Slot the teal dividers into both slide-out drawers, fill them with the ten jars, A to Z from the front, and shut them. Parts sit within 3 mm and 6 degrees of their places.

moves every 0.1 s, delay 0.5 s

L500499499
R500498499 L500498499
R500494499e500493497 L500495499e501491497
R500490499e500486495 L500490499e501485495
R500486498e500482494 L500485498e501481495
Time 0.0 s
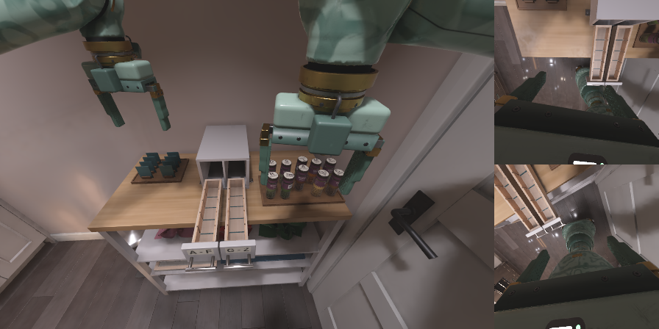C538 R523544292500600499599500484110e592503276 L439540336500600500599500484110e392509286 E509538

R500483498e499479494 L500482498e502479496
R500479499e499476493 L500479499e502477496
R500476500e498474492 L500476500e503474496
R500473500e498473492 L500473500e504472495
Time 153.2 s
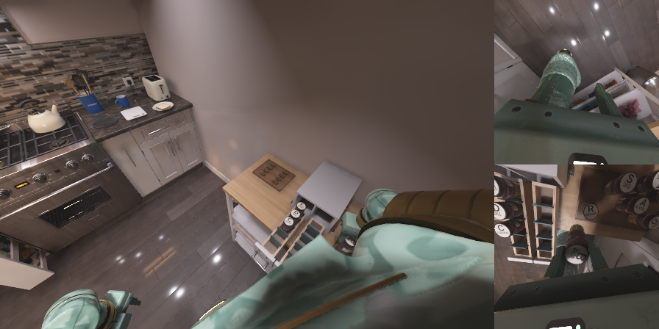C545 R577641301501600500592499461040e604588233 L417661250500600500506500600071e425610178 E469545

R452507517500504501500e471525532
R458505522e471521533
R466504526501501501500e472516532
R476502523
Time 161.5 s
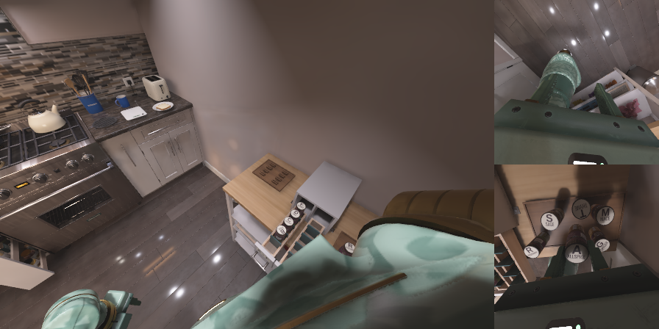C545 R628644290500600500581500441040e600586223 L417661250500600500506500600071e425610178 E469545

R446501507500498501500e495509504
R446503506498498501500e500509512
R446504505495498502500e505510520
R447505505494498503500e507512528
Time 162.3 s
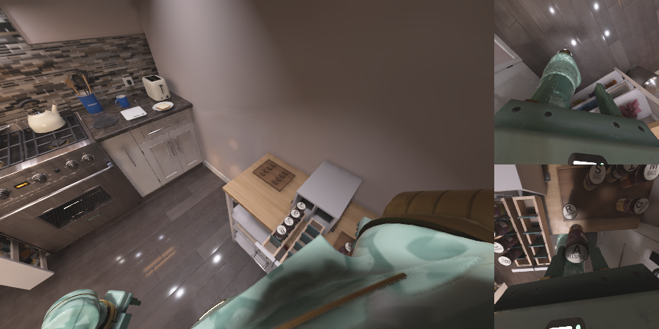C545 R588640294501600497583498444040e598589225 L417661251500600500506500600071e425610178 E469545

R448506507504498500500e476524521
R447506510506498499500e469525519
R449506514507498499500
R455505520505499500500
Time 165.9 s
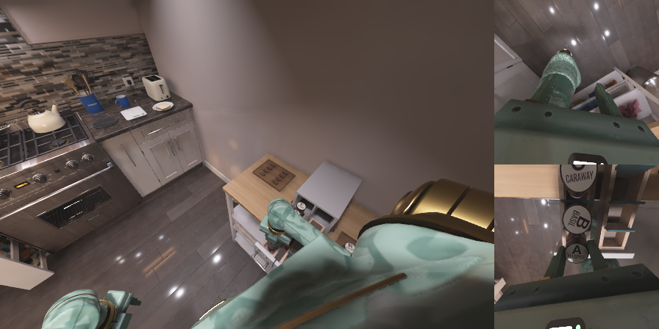C545 R527667310500600500587500450040e578611259 L417661250500600500506500600071e425610178 E469545

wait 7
R500500500500500500511
hold
hold
hold
R500496500
R500482500
R504472500
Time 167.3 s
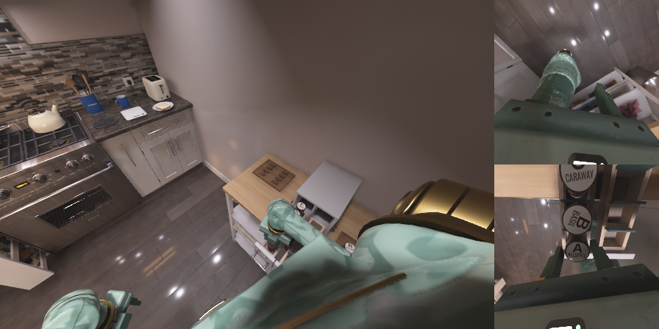C545 R527667310500600500587500450051e578611259 L417661250500600500506500600071e425610178 E469545

R522477498
R540487495
R550495494
R552499494
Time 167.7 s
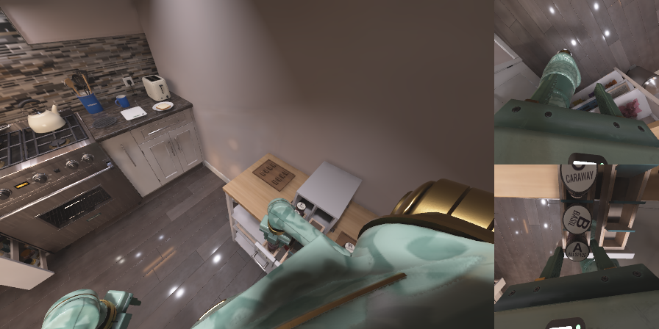C545 R527664310500600500587500450051e578611259 L417661250500600500506500600071e425610178 E469545

R552500494499499500500
R551500494
R551500493
R552500493500499500500
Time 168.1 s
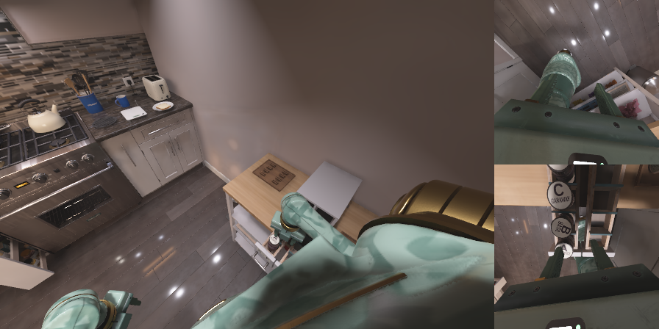C545 R541657308500600500587500450051e589605254 L417661250500600500506500600071e425610178 E469545

R552500493e517475479
R552500494500499499500e513478480
R551501493500499499500e511479483
R550500494500499499500e502488482
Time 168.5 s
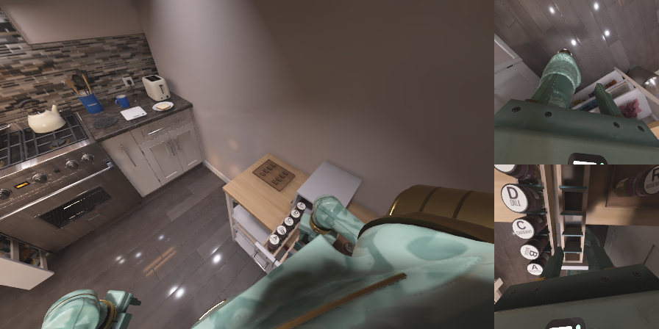C545 R564657306500600500587500451051e604593246 L417661250500600500506500600071e425610178 E469545

R550500494500499500500e489503479
R550500493500499500500e481513481
R550500493500498500500e486510489
R550501493e495503497
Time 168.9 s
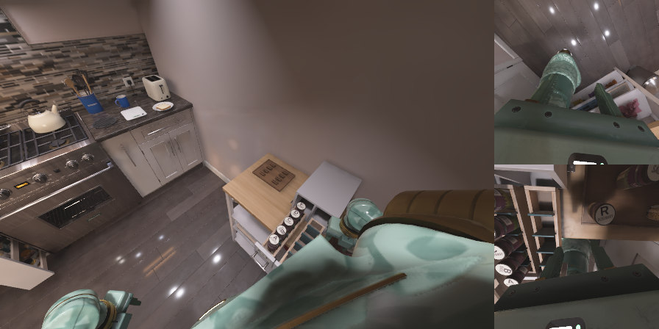C545 R587657304500600500588500453051e611582238 L417661250500600500506500600071e425610178 E469545

R550501494e496505502
R550501494499499499500e500504506
R549502493e506499509
R545503494e508497511
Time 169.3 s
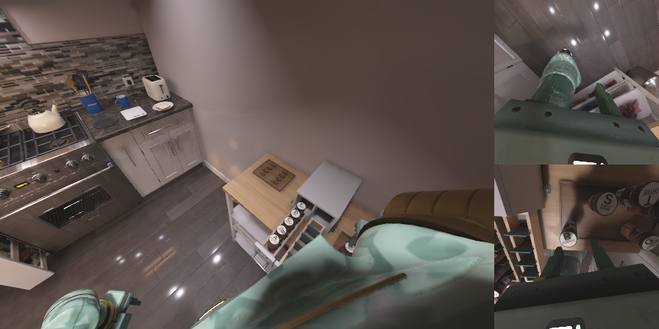C545 R610656301499600500589501455051e606584231 L417661251500600500506500600071e425610178 E469545

R534506496
R521507498500500500500
R510504499
hold
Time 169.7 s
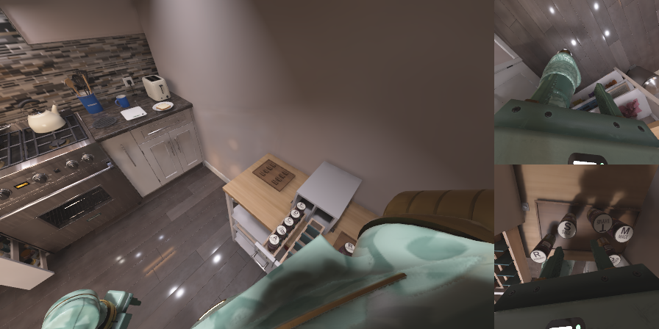C545 R635657298500600500590500456051e607585233 L417661250500600500506500600071e425610178 E469545

hold
hold
hold
R500502500
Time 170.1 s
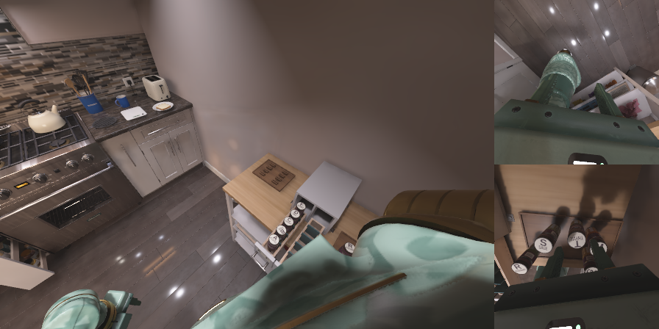C545 R643659297499600500590501456051e609585236 L417661250500600500506500600071e425610178 E469545

R499510501
R499518501
R499522501
R499521500
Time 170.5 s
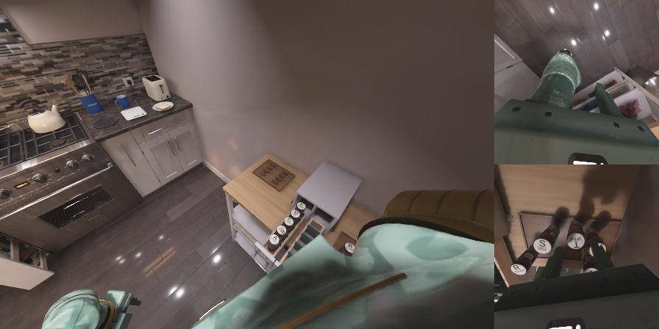C545 R643659297500600500590500456051e609585236 L417661250500600500506500600071e425610178 E469545

R500515500
R499509500
R500504500
R500502500
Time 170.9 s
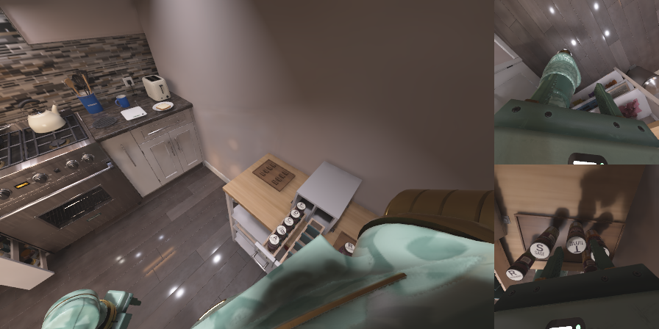C545 R643666298500600500590500456051e607588239 L417661250500600500506500600071e425610178 E469545

hold
hold
R500499500500500500482
hold
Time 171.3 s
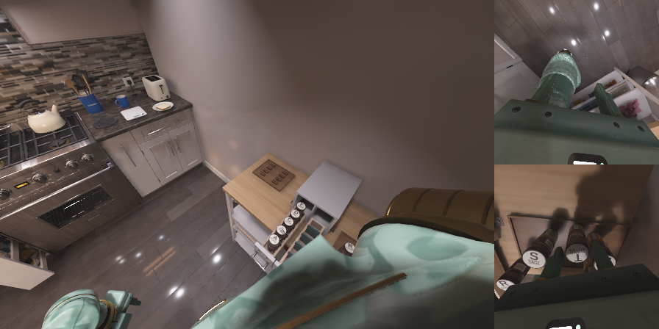C545 R643671298500600500590500456051e606590241 L417661250500600500506500600071e425610178 E469545

hold
hold
hold
R500500500500500500491
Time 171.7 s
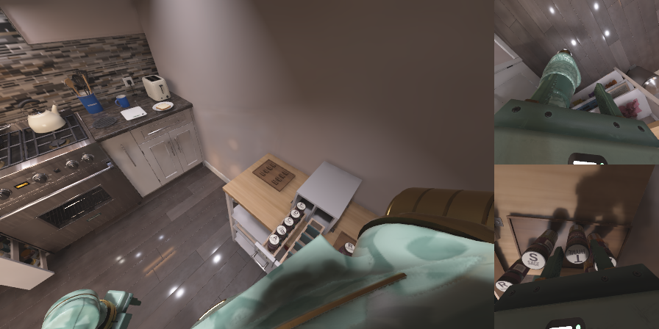C545 R643671298500600500590500456040e606590241 L417661250500600500506500600071e425610178 E469545

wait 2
R500486500
R500471500
R501457499
R500448500e506485485
R496445502500501500500e499496489
R490450503e494504493
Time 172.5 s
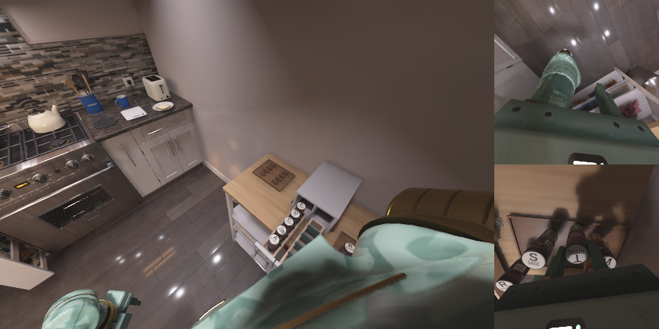C545 R643669298500600500590500456040e606589240 L417661250500600500506500600071e425610178 E469545

R473467507500501500500e491508495
R456485511500502500500e491507496
R448495512500503500500e494505497
R446498513500503500500e496505500
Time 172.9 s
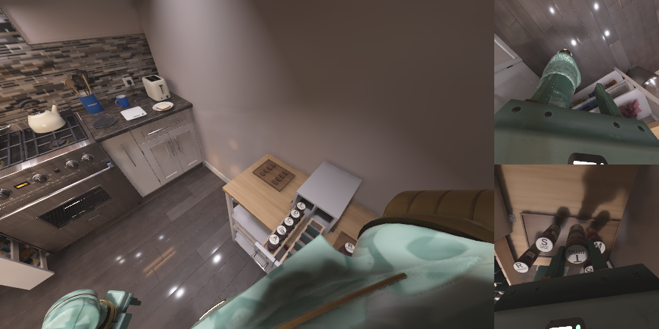C545 R642651298500600500590500456040e609583234 L417661251500600500506500600071e425610178 E469545

R445500514500503501500
R445500514500503501500
R446500516500503501500e500507514
R448501519e500510522
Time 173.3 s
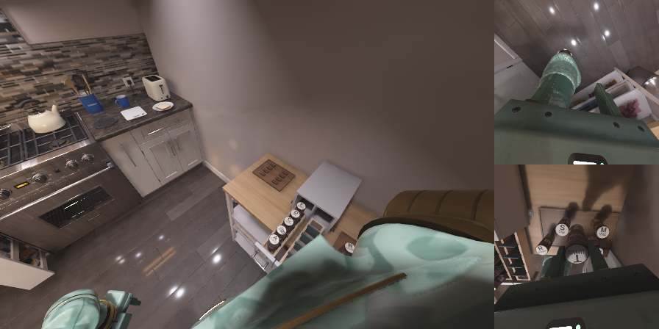C545 R626639302501600500588499453040e605586231 L417661250500600500506500600071e425610178 E469545

R453504528501502500500e502511533
R461508536501503500500e505509544
R469515539e501510546
R476519538e492513542
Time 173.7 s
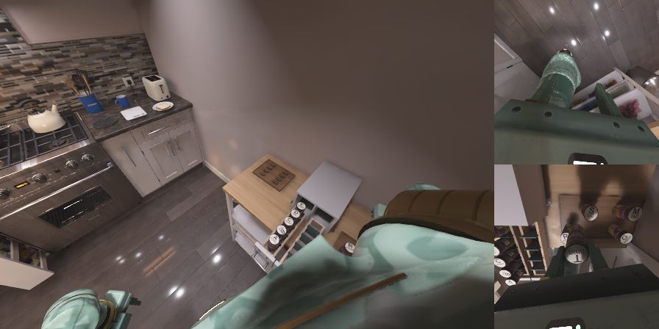C545 R605639306501600500586499450040e605588235 L417661250500600500506500600071e425610178 E469545

R482515530e489512531
R488509519
R494505509
R498501503
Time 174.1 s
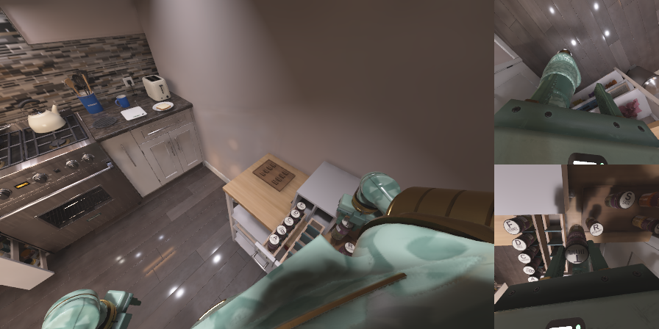C545 R584643321501600500584499446040e606593252 L417661250500600500506500600071e425610178 E469545

hold
hold
R499501503
R499504505
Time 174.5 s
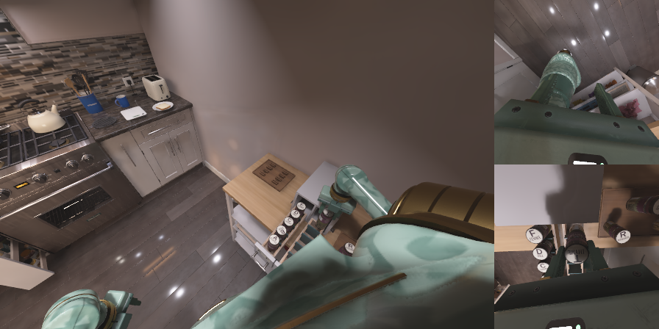C545 R579648330500600500584500446040e602597262 L417661250500600500506500600071e426610178 E469545

R499507504
R499510501
R499514499
R500519499
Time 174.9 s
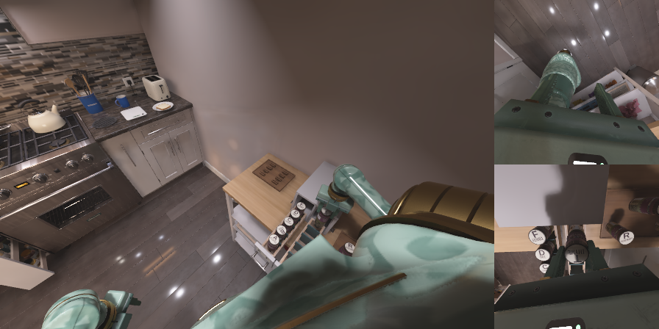C545 R578649331500600500584500446040e602597262 L417661250500600500506500600071e425610178 E469545

R500522500
R500523500
R500521500500500500500
R500516499
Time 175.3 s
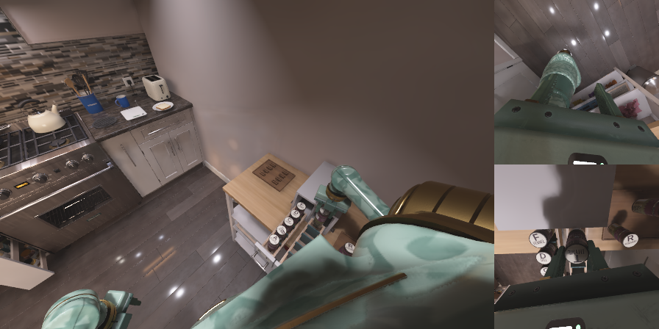C545 R578653332500600500584500446040e600599263 L417661250500600500506500600071e425610178 E469545

R500510499e493505499
R500505500
R499503500
hold
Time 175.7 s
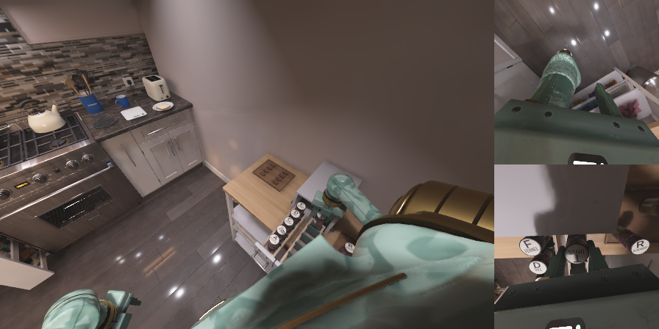C545 R578664332500600500584500446040e596601262 L417661250500600500506500600071e425610178 E469545

hold
R501498499
R501497499
hold
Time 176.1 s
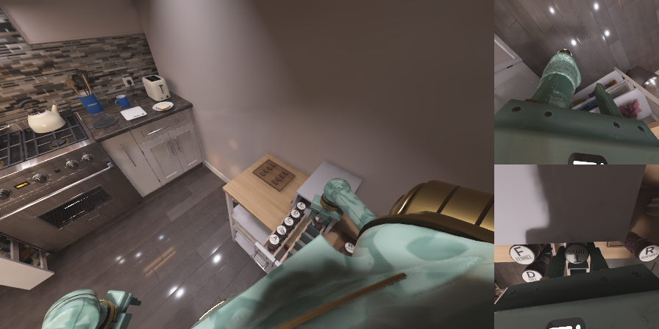C545 R578667332500600500584500446040e594603262 L417661250500600500506500600071e425610178 E469545

R500499499
R500501499
R500502499
R500501500
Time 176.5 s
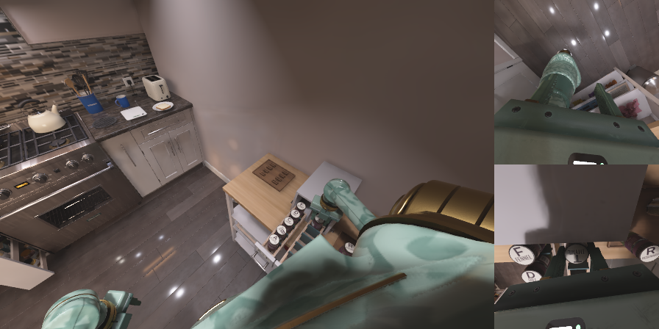C545 R578667332500600500584500446040e595602262 L417661250500600500506500600071e425610178 E469545

hold
hold
R500501500500500500511
hold
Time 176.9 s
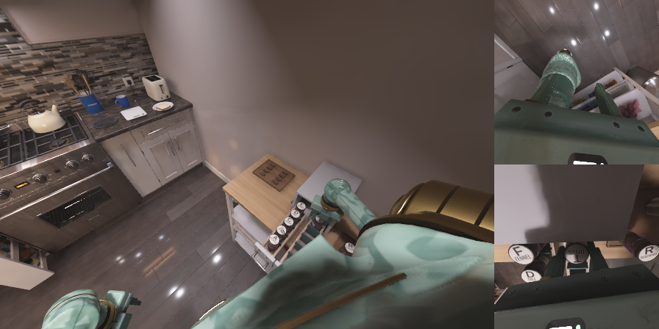C545 R578667332500600500584500446040e595602262 L417661250500600500506500600071e425610178 E469545

hold
hold
R500491500
R500476500
R507471492
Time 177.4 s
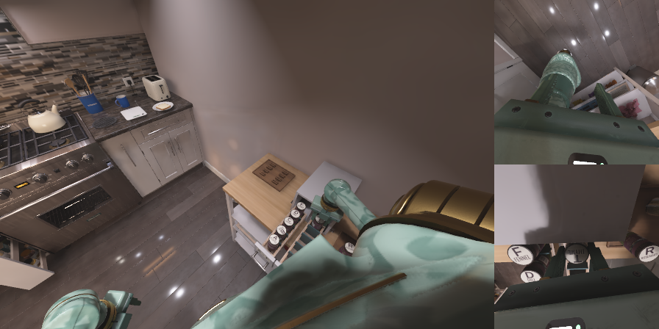C545 R578667332500600500584500446051e594602262 L417661250500600500506500600071e425610178 E469545

R518479478500501500500
R527489467499502500500
R531496461499502500500e509487460
R534499463500502500500e505487460
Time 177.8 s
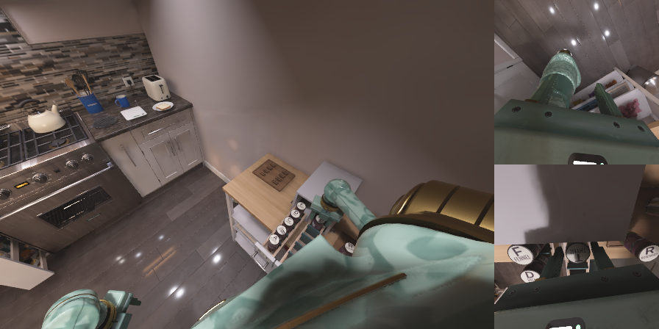C545 R578664332500600500584500446051e596601261 L417661250500600500506500600071e425610178 E469545

R538500468500502500500e504486466
R543500475e505486475
R547500483499502500500e507488485
R549501490e508490495
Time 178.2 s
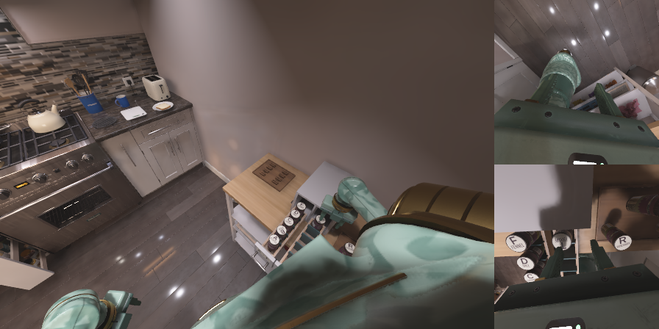C545 R589656319500600500583500445051e602596248 L417661250500600500506500600071e425610178 E469545

R549503495500501500500e508492502
R541505497500501500500e506496505
R528508499
R515507500
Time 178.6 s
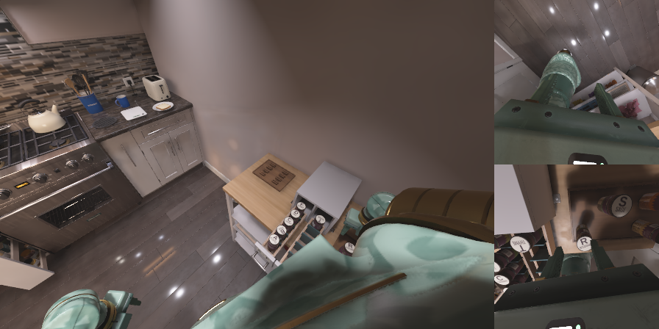C545 R605656309500600500582500443051e605590237 L417661251500600500506500600071e426610178 E469545

R505503500
hold
hold
hold
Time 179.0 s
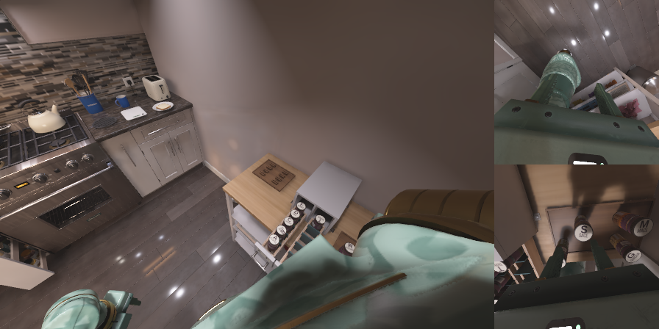C545 R625658307499600500581501441051e607588238 L417661250500600500506500600071e425610178 E469545

hold
R499510499
R499520499
R500523500
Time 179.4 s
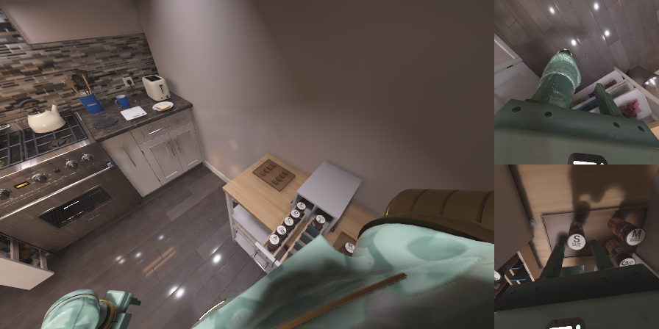C545 R627659307500600500581500441051e607588239 L417661250500600500506500600071e425610178 E469545

R500522500
R499516500
R499509500
R500504500
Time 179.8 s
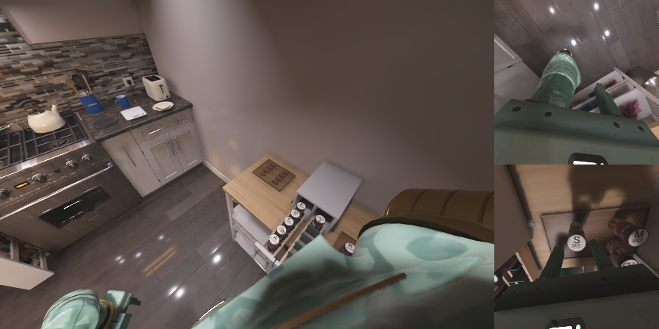C545 R626665307500600500581500441051e606590240 L417661250500600500506500600071e425610178 E469545

hold
R500500500
R500500500500500500482
hold
